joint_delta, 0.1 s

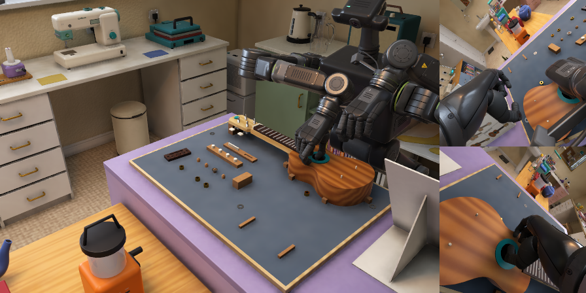R joints 116 1 -88 101 -110 96 -82, 435 105 70, -1 -1 -100, 100 0 -1, 10, tips 18 29 107, 18 65 107, 6 44 74, -10 41 64, -22 39 58. L joints 129 58 -80 118 88 -93 55, 444 222 196, 0 1 -100, -100 8 0, 22, tips 17 -21 107, 17 -73 108, 6 -43 74, -10 -40 66, -22 -39 59. Torso joints 165. Base. Camera 1246 668 686, -55 -66 -51, -77 64 -1

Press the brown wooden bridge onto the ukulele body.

R512530516521516509488501t500500499i500500500m500500500r500500502l500500500 L455448488456489582385502t500502500i500499500m500500499r500500500l500500499 T501 B500500500
